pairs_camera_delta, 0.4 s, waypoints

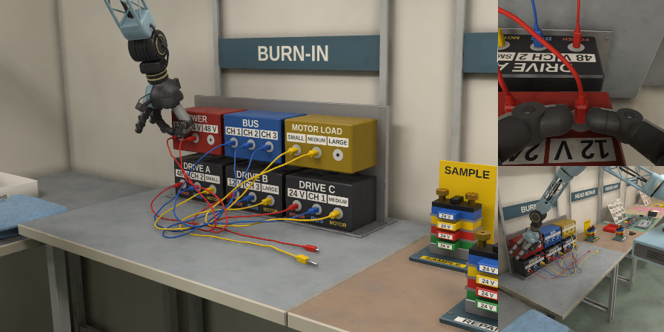R -214 -91 1871, 21 84 50, -76 -18 62, 9, tips 0 -19 157, 30 125 156, 0 14 159, -30 126 156. Camera 1330, -3 -98 -20

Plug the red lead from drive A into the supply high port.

position x=+41 y=-3 z=-150 rotation rx=+0.1 ry=+17.5 rz=+4.1 grip=+7 thumb thumb_x=+0 thumb_y=-3 thumb_z=+1 index index_x=+0 index_y=-1 index_z=+1 middle middle_x=+0 middle_y=+5 middle_z=+1 ring ring_x=+0 ring_y=-1 ring_z=+1
